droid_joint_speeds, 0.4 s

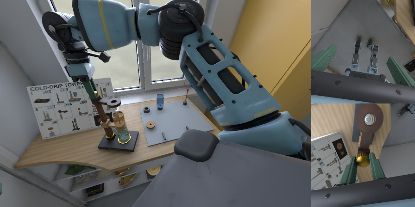R joints 152 18 -124 67 -50 88 158, 586 -166 308, 0 -1 -100, -86 51 0, 27. L joints 130 27 -62 114 -62 115 -84, 350 105 352, 0 0 -100, 0 -100 0, 110. Torso joints 423. Base. Head -48 36. Camera 164 -65 517, 54 -60 -59, -74 -67 0

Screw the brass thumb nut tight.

[-0.01, 0.01, 0.02, 0.01, -0.01, 0.00, -0.07, 0.62, 0.00, 0.00, 0.00, 0.00, 0.00, 0.00, 0.00, 0.00, 0.000, 0.000, 0.000, 0.000, 0.00, 0.00]
